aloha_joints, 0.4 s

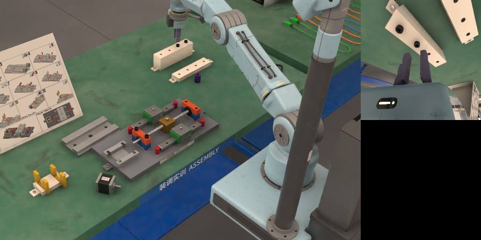R joints 15 66 -2 35 -26 94 -105, 746 -196 96, 0 0 -100, -86 51 0, 21. Torso joints 526. Base. Camera -554 1141 1217, 53 -56 -63, -70 -71 4
[0.268, 1.160, -0.042, 0.608, -0.450, 1.638, -1.825, 0.29, 0.526, 0.000, 0.000, 0.000]

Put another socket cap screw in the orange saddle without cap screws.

[0.270, 1.178, -0.043, 0.582, -0.454, 1.650, -1.840, 0.29, 0.526, 0.000, 0.000, 0.000]
